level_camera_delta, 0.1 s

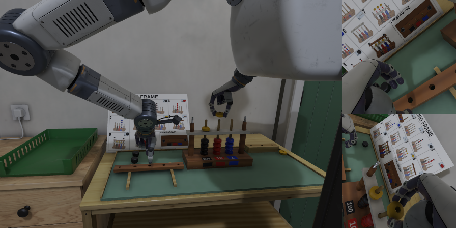R 205 182 738, 0 100 0, -80 0 61, 27, tips 15 25 124, 24 67 125, 6 67 125, -10 43 56, -22 42 51. L -74 336 651, 0 100 0, 13 0 -99, 46, tips 15 -16 124, 23 -77 125, 6 -77 125, -10 -41 66, -21 -39 60. Base. Camera 411, 0 25 97, 100 -2 0

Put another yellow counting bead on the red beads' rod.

R500505500500500500485t501512497i499493498m500495498r500500500l500500500 L500500500500500500501t500500500m500500500l501500499
